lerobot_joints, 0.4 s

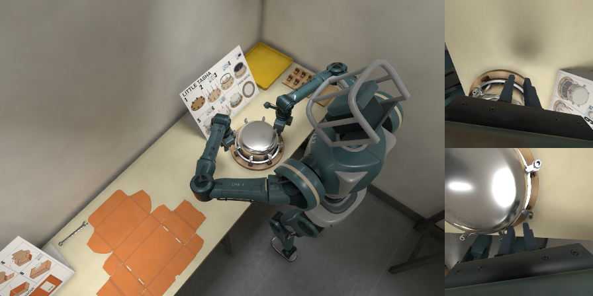R joints 69 27 -84 116 72 -96 62, 350 -53 124, 1 0 -100, 43 -90 1, 18. L joints 80 48 -89 104 82 -86 141, 452 211 138, -1 1 -100, 100 -10 -1, 20. Torso joints 474. Base. Camera -118 604 1381, 40 -27 -88, -65 -76 -6
{"right_j1.pos": 69.3, "right_j2.pos": 26.7, "right_j3.pos": -83.5, "right_j4.pos": 116.4, "right_j5.pos": 71.8, "right_j6.pos": -95.5, "right_j7.pos": 62.0, "right_grip.pos": 17, "left_j1.pos": 80.3, "left_j2.pos": 47.8, "left_j3.pos": -88.9, "left_j4.pos": 103.6, "left_j5.pos": 82.2, "left_j6.pos": -86.3, "left_j7.pos": 140.5, "left_grip.pos": 18, "t1.pos": 474.0, "forward.pos": 0.0, "left.pos": 0.0, "turn_left.pos": 0.0}

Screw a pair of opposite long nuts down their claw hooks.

{"right_j1.pos": 73.3, "right_j2.pos": 25.4, "right_j3.pos": -88.1, "right_j4.pos": 117.6, "right_j5.pos": 74.1, "right_j6.pos": -92.6, "right_j7.pos": 14.6, "right_grip.pos": 17, "left_j1.pos": 80.6, "left_j2.pos": 30.6, "left_j3.pos": -89.9, "left_j4.pos": 89.3, "left_j5.pos": 81.8, "left_j6.pos": -85.5, "left_j7.pos": 134.7, "left_grip.pos": 18, "t1.pos": 473.1, "forward.pos": 0.0, "left.pos": 0.1, "turn_left.pos": 0.0}
